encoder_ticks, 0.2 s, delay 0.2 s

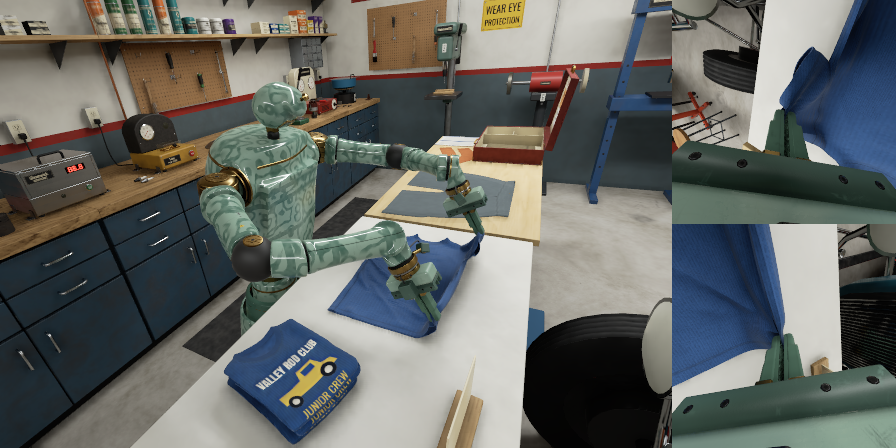R joints 95 38 -89 88 -144 79 -56, 687 -205 73, 52 1 -86, 86 0 52, 3. L joints 94 22 -75 71 85 -93 -14, 727 142 127, 49 0 -87, -87 -1 -49, 3. Torso joints 237. Base. Camera 822 -821 631, -46 76 -45, 87 48 -8
3125,2477,1037,3050,407,2942,1416,3,3118,2301,1195,2860,3010,991,1890,3,237,0,0,2048

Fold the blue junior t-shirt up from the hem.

3133,2484,1033,3066,423,2965,1408,0,3134,2335,1193,2948,3078,912,1964,0,237,0,0,2048
